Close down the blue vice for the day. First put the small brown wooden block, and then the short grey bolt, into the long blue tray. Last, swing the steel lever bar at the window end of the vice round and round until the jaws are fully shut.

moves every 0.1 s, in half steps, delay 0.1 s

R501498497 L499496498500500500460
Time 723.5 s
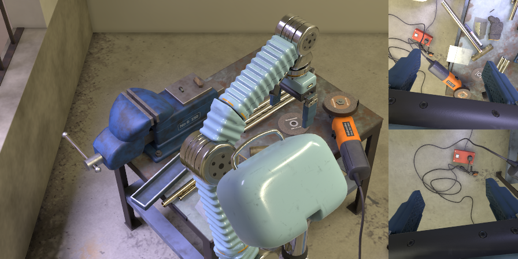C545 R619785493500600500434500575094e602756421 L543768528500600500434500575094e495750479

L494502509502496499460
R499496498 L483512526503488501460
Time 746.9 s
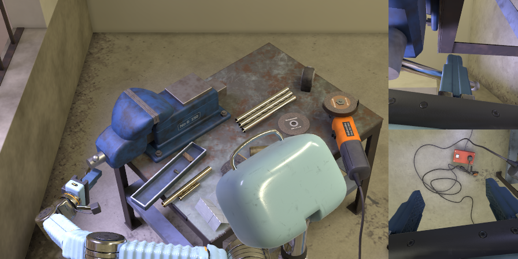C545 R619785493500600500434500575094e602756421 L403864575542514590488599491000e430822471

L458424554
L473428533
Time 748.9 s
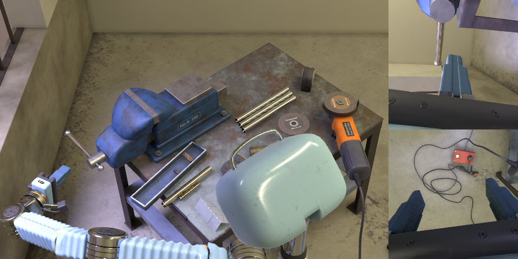C545 R618785493500600500434500575094e602756421 L387851561541514590488599490000e430822471

L502496499500500500540
L502496499500500500529
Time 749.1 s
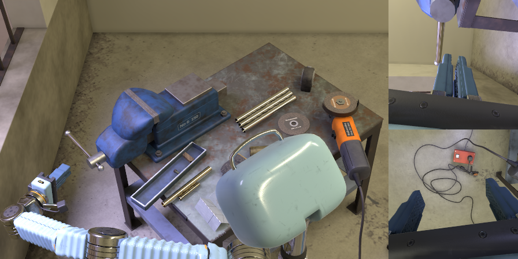C545 R619785493500600500434500575094e602756421 L387850561541514590488599490017e430822471

hold
hold
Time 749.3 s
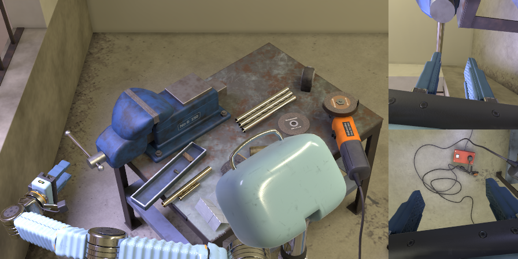C545 R619785493500600500434500575094e602756421 L387850561541514590488599490045e430822471

hold
hold
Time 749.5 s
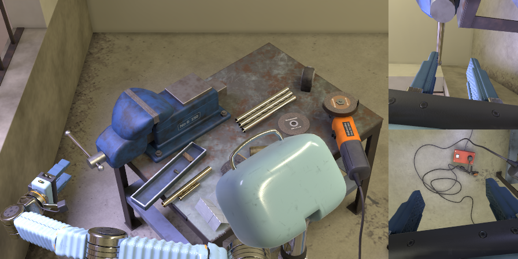C545 R619785493500600500434500575094e602756421 L387850561541514590488599490046e430822471

hold
hold
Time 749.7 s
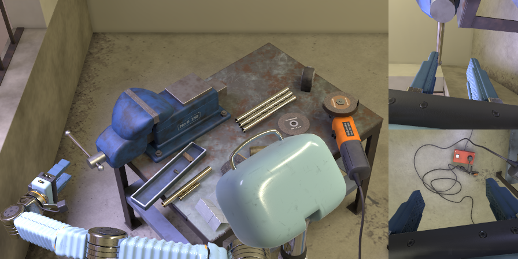C545 R619785493500600500434500575094e602756421 L387850561541514590488599490046e430822471

hold
hold
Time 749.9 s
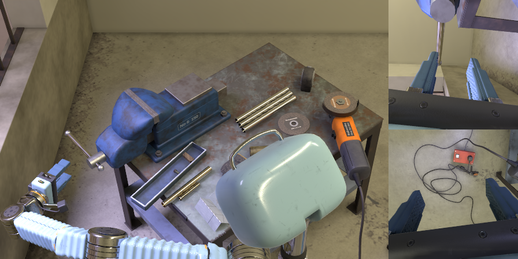C545 R619785493500600500434500575094e602756421 L387850561541514590488599490046e430822471

hold
hold
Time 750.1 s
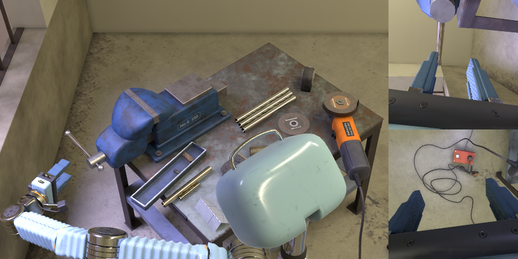C545 R619785493500600500434500575094e602756421 L387850561541514590488599490046e430822471

done
